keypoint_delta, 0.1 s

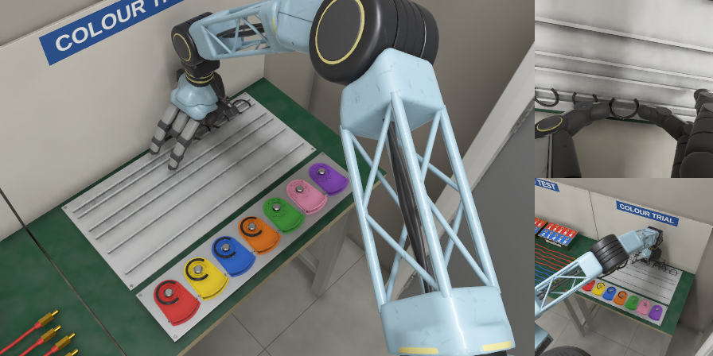R -108 917 782, -5 100 2, -65 -2 -76, 41, tips 0 -33 158, 30 115 164, 0 31 160, -30 114 165. Camera 951, 5 81 58, 100 -6 0

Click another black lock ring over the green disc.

R525499475484499490514500506t500503499i500501500m500498499r500503498
